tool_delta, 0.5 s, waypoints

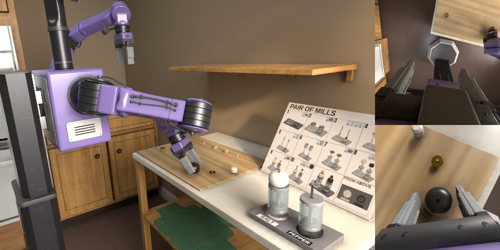R 5 443 1064, 47 87 -16, -32 0 -95, 74. L -281 19 1297, 0 100 0, 60 0 -80, 94. Base. Camera 475, -1 24 97, 100 5 0

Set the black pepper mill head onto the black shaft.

R500500500500500500466 L500500500 B500500500
